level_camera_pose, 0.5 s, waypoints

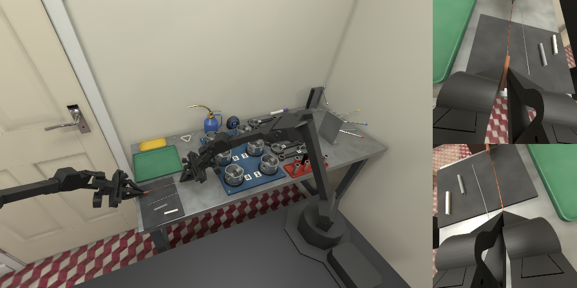R -140 660 534, -65 73 -20, -31 -1 95, 0. L -299 664 475, 71 67 20, 28 -1 -96, 6. Camera 695, 0 65 76, 100 0 0
R465665383435573480469499595000 L425666369571567520528499404006

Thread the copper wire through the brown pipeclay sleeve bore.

R464666381434573481471499596000 L427666369571567522531499405003
